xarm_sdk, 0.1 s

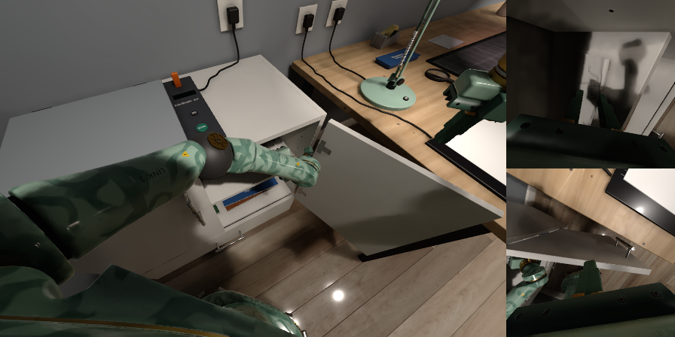R 607 -283 872, -1 0 -100, -8 -100 0, 0. L 657 78 581, 54 55 -63, -44 -45 -77, 28. Camera 235 21 1151, 53 16 -83, 30 -95 0
right.set_servo_cartesian([607.5, -282.5, 871.5, 179.7, 0.4, -4.6])
right.set_gripper_position(0)
left.set_servo_cartesian([657.3, 78.1, 581.1, -129.3, -0.1, -44.4])
left.set_gripper_position(213)

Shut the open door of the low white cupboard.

right.set_servo_cartesian([607.3, -282.9, 871.5, 179.7, 0.4, -4.6])
right.set_gripper_position(1)
left.set_servo_cartesian([637.8, 58.1, 583.4, -129.8, 0.1, -44.4])
